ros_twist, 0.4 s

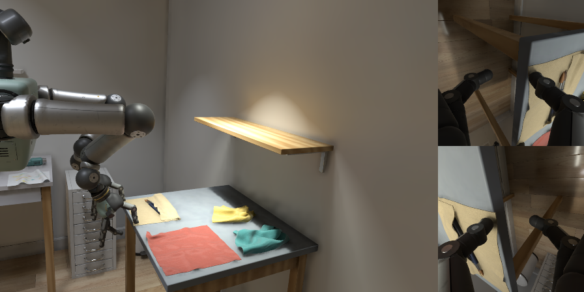R 419 -105 -2, 55 1 -83, -83 -1 -55, 48, tips 0 -33 145, 23 103 129, 0 32 147, -23 101 130. L 404 114 -2, 56 0 -83, 83 1 56, 48, tips 0 34 145, 23 -103 129, 0 -32 146, -23 -101 131. Base. Camera 252 -1187 560, 42 88 -22, 91 -42 7

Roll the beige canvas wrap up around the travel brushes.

right_twist: {linear: {x: 0.004, y: 0.002, z: 0.019}, angular: {x: -0.02, y: 0.05, z: 0.00}}
right_gripper: {position: 0.048}
right_thumb: {thumb_x: 0.000, thumb_y: -0.005, thumb_z: 0.001}
right_index: {index_x: 0.000, index_y: 0.000, index_z: 0.000}
right_middle: {middle_x: 0.000, middle_y: 0.000, middle_z: 0.000}
right_ring: {ring_x: 0.000, ring_y: 0.000, ring_z: 0.000}
left_twist: {linear: {x: 0.007, y: -0.003, z: 0.017}, angular: {x: -0.02, y: 0.07, z: 0.02}}
left_gripper: {position: 0.048}
left_thumb: {thumb_x: 0.000, thumb_y: 0.004, thumb_z: 0.000}
left_index: {index_x: 0.000, index_y: 0.000, index_z: 0.000}
left_middle: {middle_x: 0.000, middle_y: 0.000, middle_z: 0.000}
left_ring: {ring_x: 0.000, ring_y: 0.000, ring_z: 0.000}
cmd_vel: {linear: {x: 0.000, y: 0.000}, angular: {z: 0.000}}
